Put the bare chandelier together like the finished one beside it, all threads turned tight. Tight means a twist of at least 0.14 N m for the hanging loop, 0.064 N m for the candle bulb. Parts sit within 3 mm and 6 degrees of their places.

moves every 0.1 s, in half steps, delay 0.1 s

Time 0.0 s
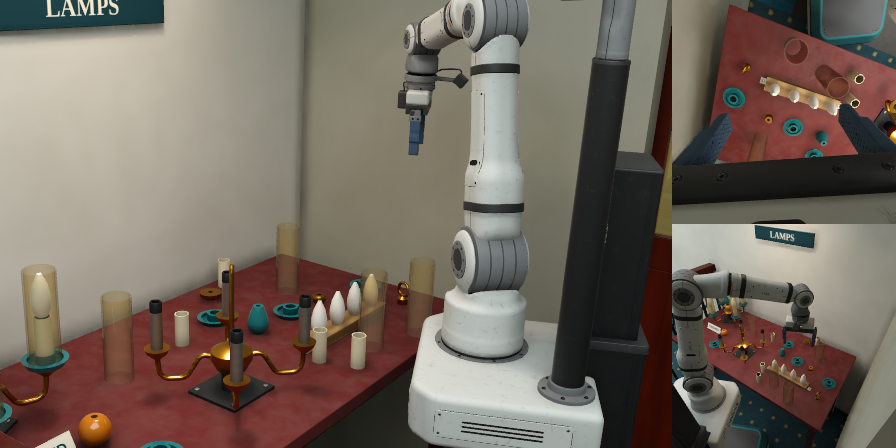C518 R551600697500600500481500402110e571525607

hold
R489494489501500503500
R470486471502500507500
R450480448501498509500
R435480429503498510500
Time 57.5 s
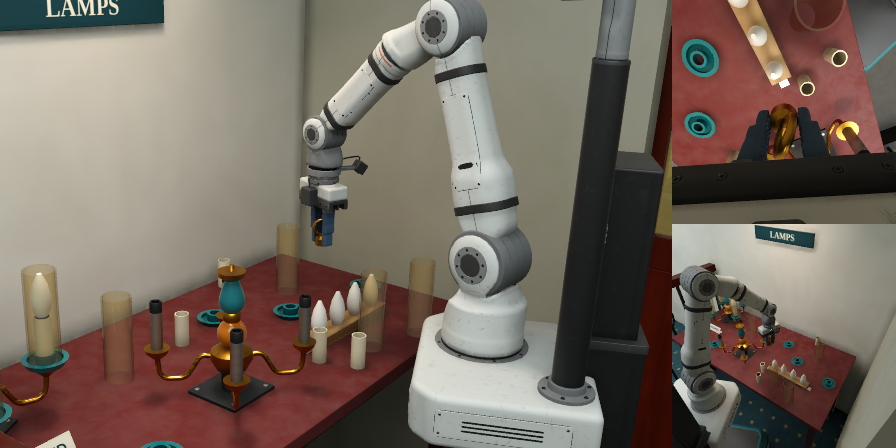C518 R498643658501600500562500421027e553528608

R433466418499468502500
R433468418498468499500
R432470417498466499500
R432470417499466502500
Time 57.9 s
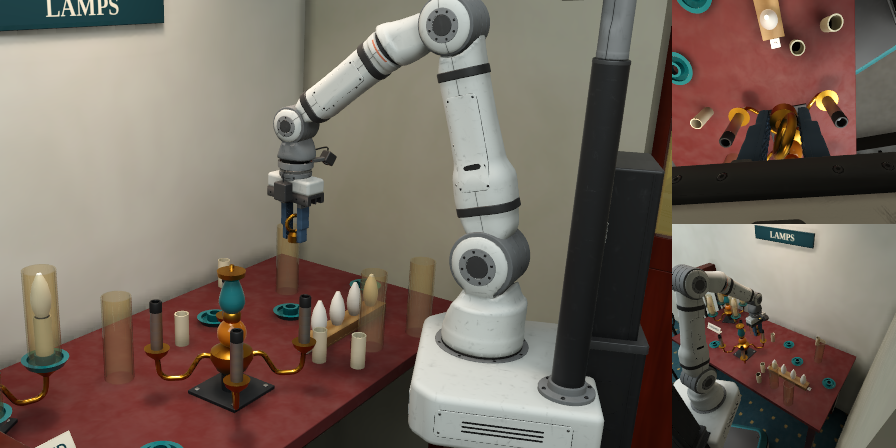C518 R484636639501600500579499439027e552527601

R432474415499466502500
R432480415497464501500
R435488421498462499500
R442496430500464500500
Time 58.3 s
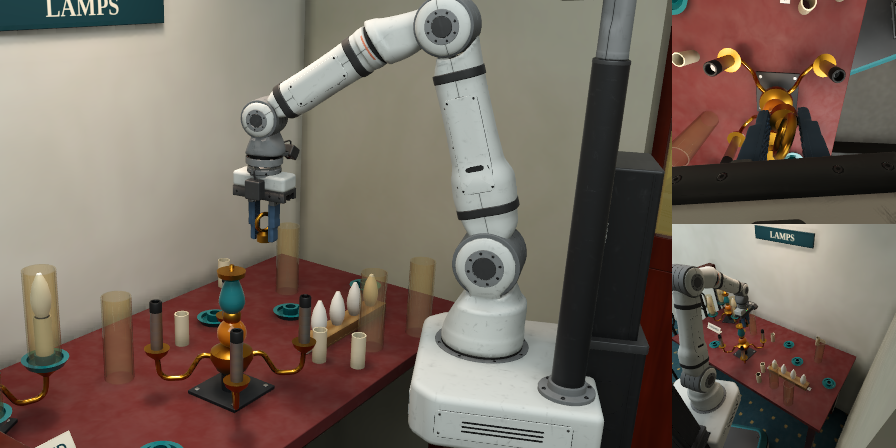C518 R472631623500600500591500458027e549527598

R458508449499470502500
R476516469497478501500
R487512489497488501500
R494504498500496500500
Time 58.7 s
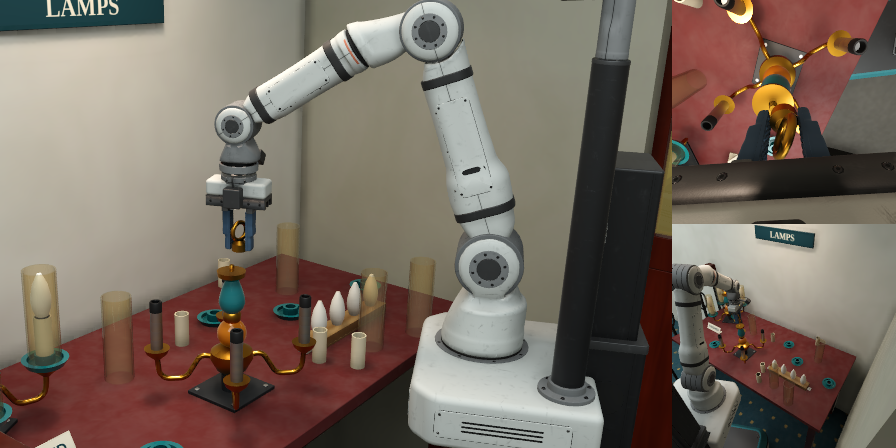C518 R463633611501600500598499481027e542529596

hold
hold
R491510501
R484522502
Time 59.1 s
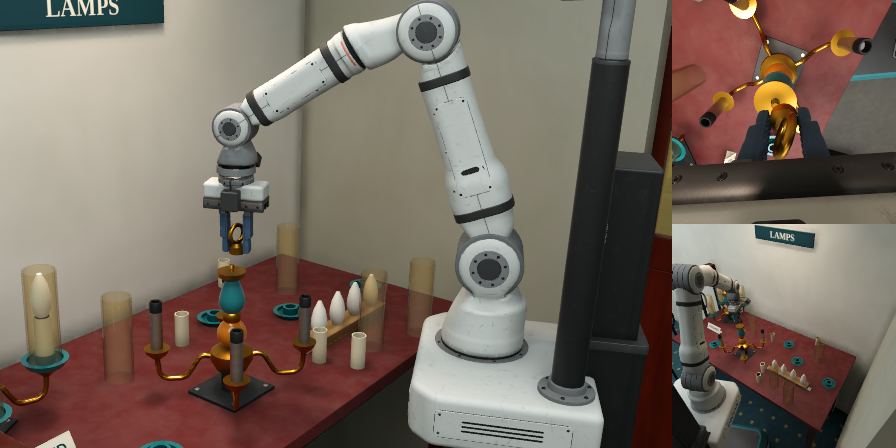C518 R462633611500600500598500482027e541530596

R487526501
R496524500
R500522500
R500520500
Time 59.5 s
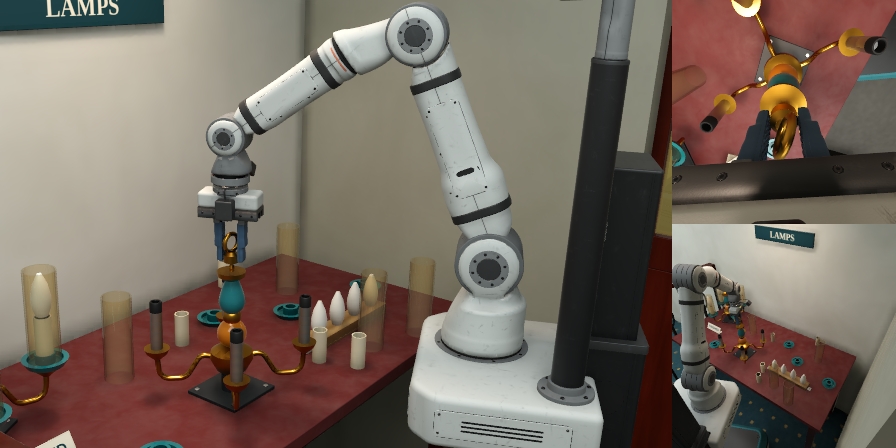C518 R460638612501600500598499481027e538531597

R500512500
hold
hold
R500502500500546500490
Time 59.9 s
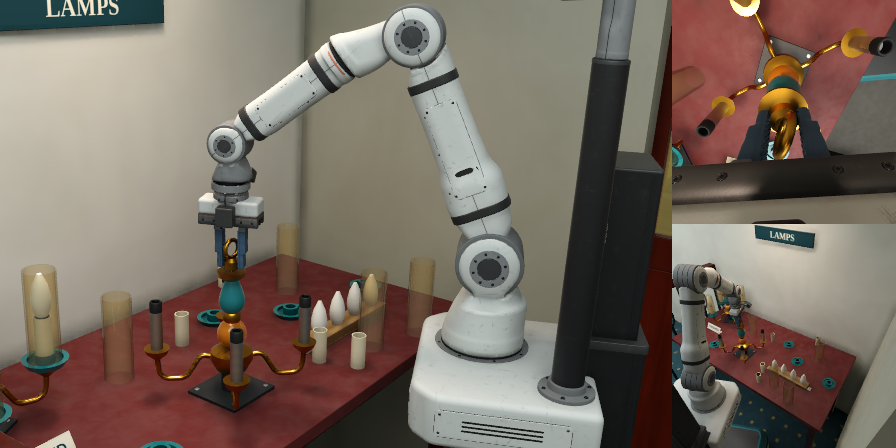C518 R460641612500600500598500481027e536531597

R500502500500590500500
R500502500500608500500
R500502500500612500500
R503502499500612500500
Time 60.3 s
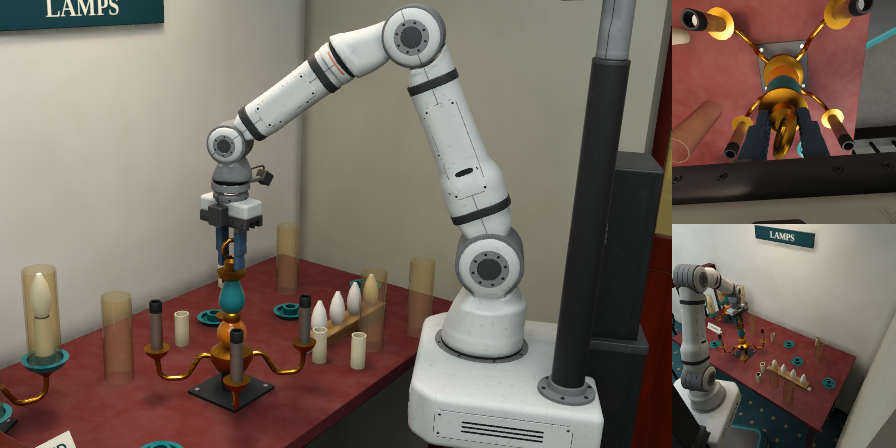C518 R460641612500600500576500435027e536532597

R503502499500612500500
R503502499500612500500
R503502499500612500500
R503502497500612500500
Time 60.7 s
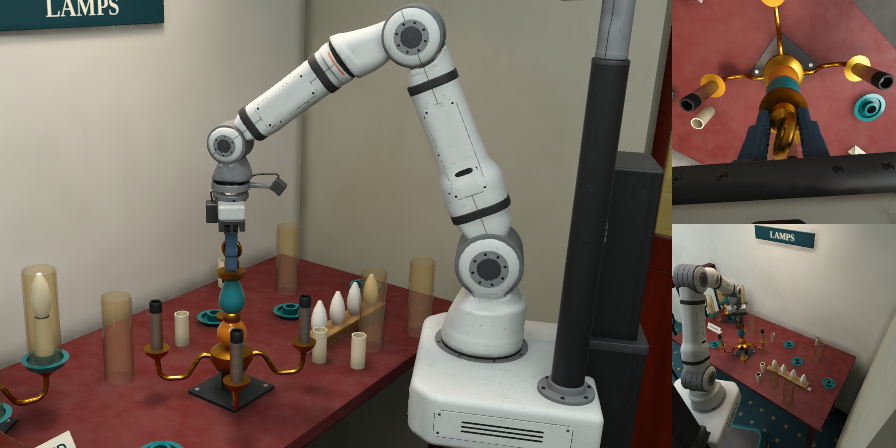C518 R460641612500600500494500400027e536531597

R503502497500610500500
R501502496500610500500
R501502496498612499500
R501502496498612499500
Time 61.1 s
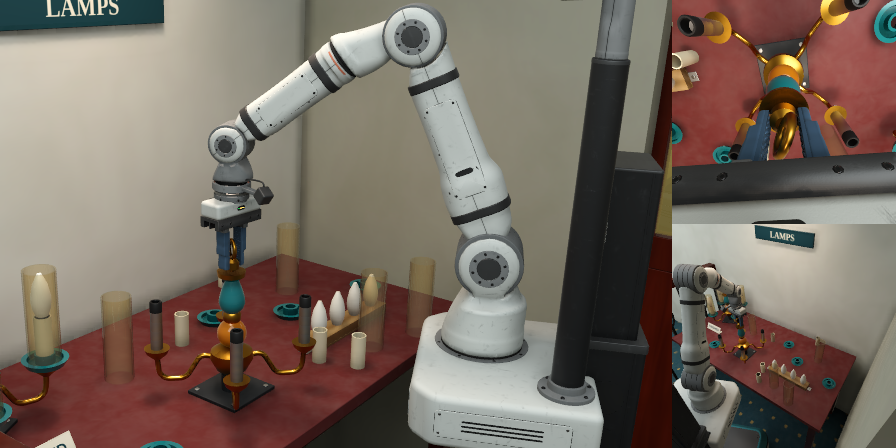C518 R460641612499600500431499428027e537531597

R502502494498612499500
R502502494498612499500
R500502494500612500500
R500502494500612500500
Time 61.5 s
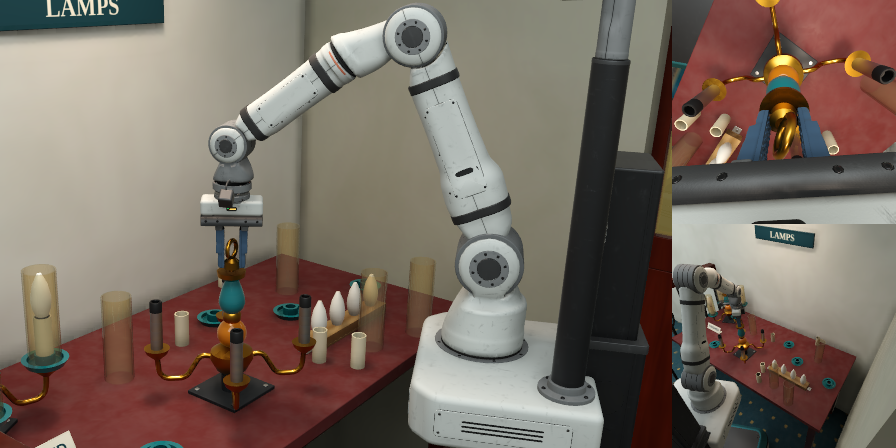C518 R460641612499600500401499512027e537531597

R500502496498610499500
R500502496497610501500
R498502495499612502500
R498502495500612500500
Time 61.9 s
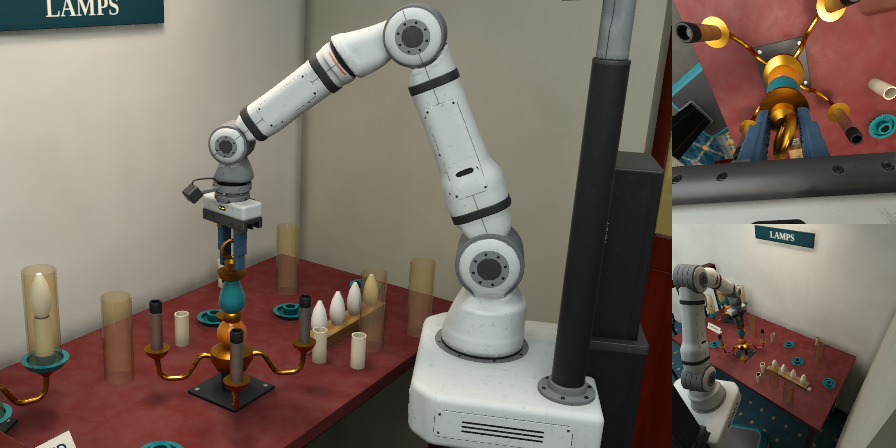C518 R460641612499600500440499580027e537531597

R498502495500604500500
R497502497500566500500
R497502497499526502500
hold
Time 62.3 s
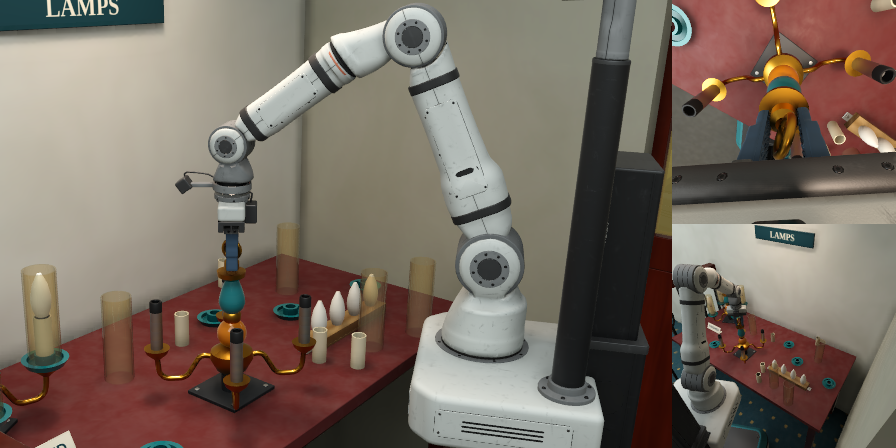C518 R460641612500600501494499600027e537531597

hold
R498500499500500500500
hold
hold
hold
R500500500
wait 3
R500500500500500500527
R499500497500498500500
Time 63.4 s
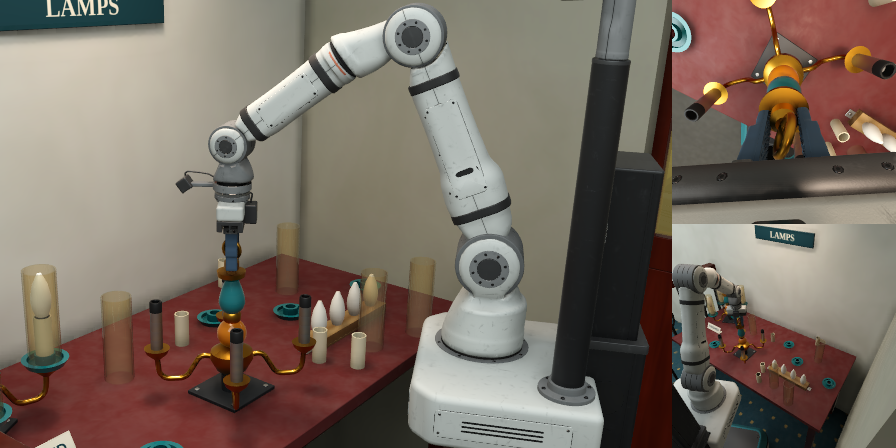C518 R460641612500600500497500600027e537531597

R497502497500494500500
R499502497500494500500
R500500500500488500500
R500498500500452500500
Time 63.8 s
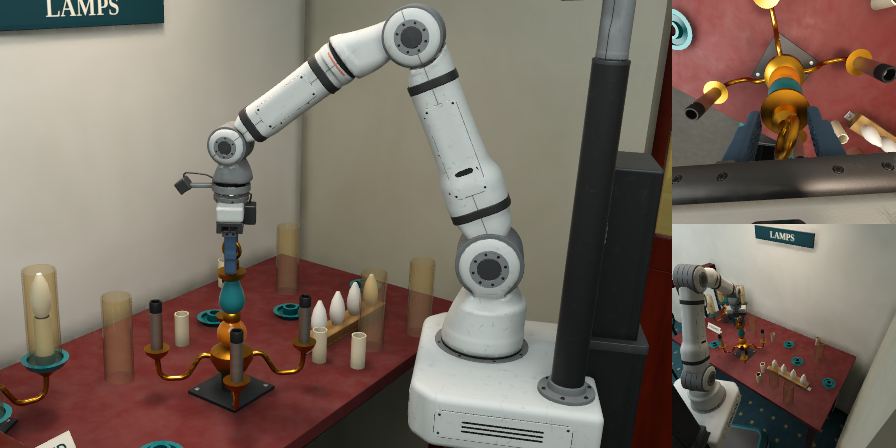C518 R460641612500600500494500600051e536532597

R500498500500412500500
R500500500500392500500
R502500501500388500500
R502500501498388499500
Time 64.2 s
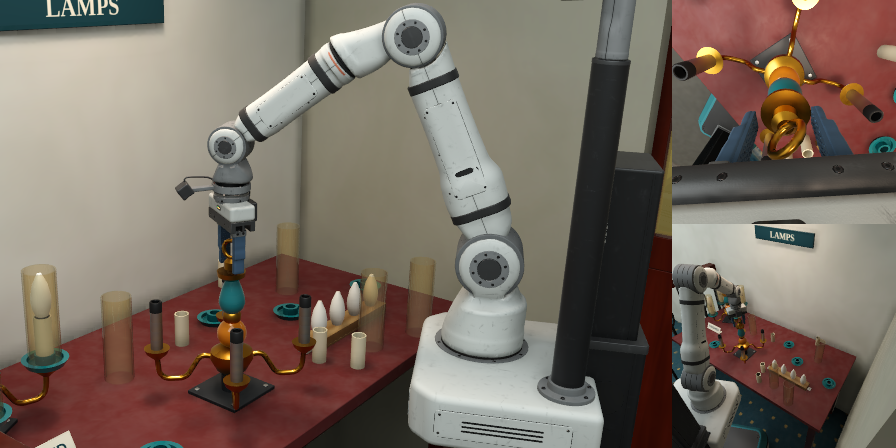C518 R460641612500600501443499582054e537531597

R500500500498390499500
R500500500500390500500
R500498500500388500500
R500498500500388500500
